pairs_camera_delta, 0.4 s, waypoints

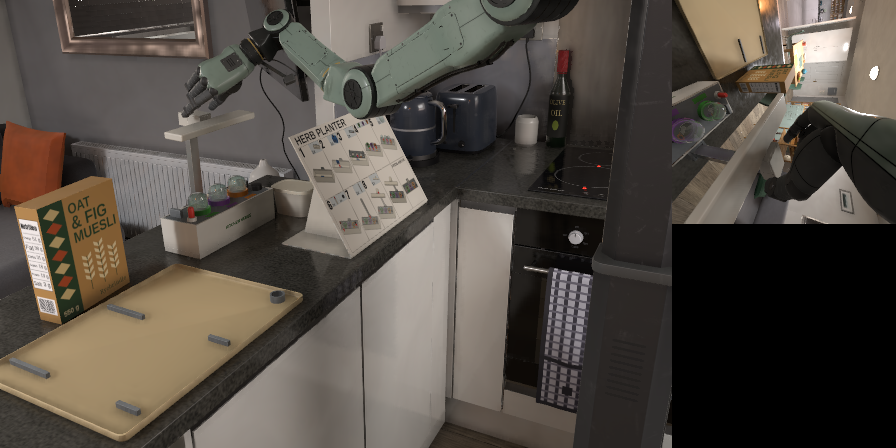R -316 -271 1506, -62 50 60, -51 33 -79, 46, tips 19 11 148, 19 100 150, 8 52 89, -14 48 79. Base. Camera 603, -4 -93 -37

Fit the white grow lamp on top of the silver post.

position x=+70 y=-32 z=-7 rotation rx=-2.4 ry=-2.5 rz=+3.1 grip=-1 thumb thumb_x=+1 thumb_y=+0 thumb_z=+0 index index_x=+0 index_y=+0 index_z=+0 middle middle_x=+0 middle_y=+0 middle_z=-1 ring ring_x=+0 ring_y=+0 ring_z=+0 | base forward=+0 left=+0 turn_left=+0.0
